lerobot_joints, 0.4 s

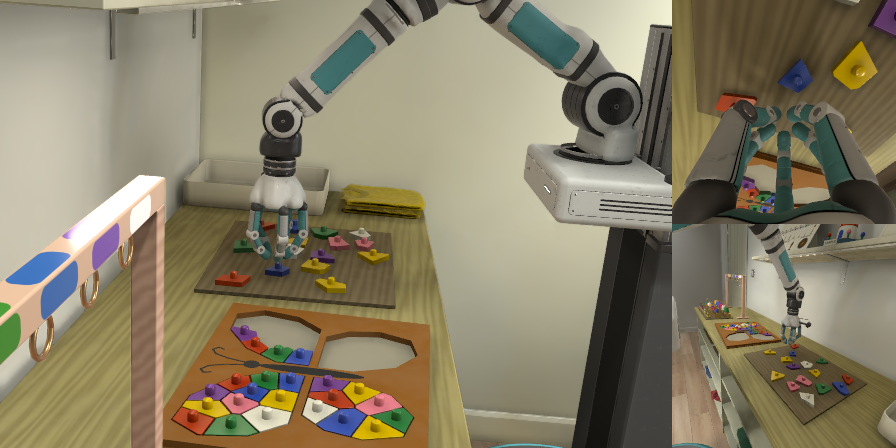R joints -10 48 89 1 43 -136, 647 105 832, 0 1 -100, -83 56 1, 22, tips 0 -19 146, 18 -5 146, 11 15 146, -11 15 146, -18 -6 147. Torso joints 677. Base. Camera 493 1521 1313, 3 -96 -28, -100 -5 7
{"j1.pos": -9.9, "j2.pos": 48.0, "j3.pos": 88.6, "j4.pos": 0.8, "j5.pos": 43.4, "j6.pos": -136.4, "grip.pos": 14, "thumb_x.pos": 0.0, "thumb_y.pos": -19.2, "thumb_z.pos": 146.2, "index_x.pos": 18.0, "index_y.pos": -5.5, "index_z.pos": 146.4, "middle_x.pos": 10.8, "middle_y.pos": 15.2, "middle_z.pos": 146.4, "ring_x.pos": -10.8, "ring_y.pos": 14.9, "ring_z.pos": 146.4, "little_x.pos": -18.0, "little_y.pos": -5.8, "little_z.pos": 146.5, "t1.pos": 676.8, "forward.pos": 0.0, "left.pos": 0.0, "turn_left.pos": 0.0}

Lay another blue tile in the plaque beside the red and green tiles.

{"j1.pos": -5.4, "j2.pos": 48.7, "j3.pos": 89.8, "j4.pos": 0.2, "j5.pos": 41.8, "j6.pos": -135.4, "grip.pos": 14, "thumb_x.pos": 0.0, "thumb_y.pos": -19.2, "thumb_z.pos": 146.2, "index_x.pos": 17.3, "index_y.pos": -5.3, "index_z.pos": 146.4, "middle_x.pos": 10.3, "middle_y.pos": 15.2, "middle_z.pos": 146.3, "ring_x.pos": -10.4, "ring_y.pos": 14.5, "ring_z.pos": 145.9, "little_x.pos": -17.9, "little_y.pos": -5.8, "little_z.pos": 146.5, "t1.pos": 676.8, "forward.pos": 0.0, "left.pos": -0.1, "turn_left.pos": 0.0}
